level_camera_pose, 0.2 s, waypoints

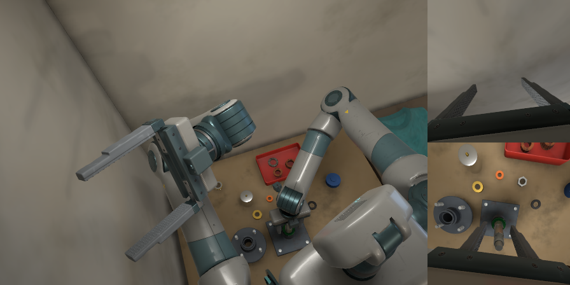R 70 1288 413, 0 100 0, 97 0 25, 66. L -211 433 169, -62 -30 -73, 25 80 -55, 128. Camera 1379, -14 84 53, 99 16 0
R517822353500600500597500525066 L447608292438470427525580445128

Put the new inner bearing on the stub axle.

R517807353500600500597499525066
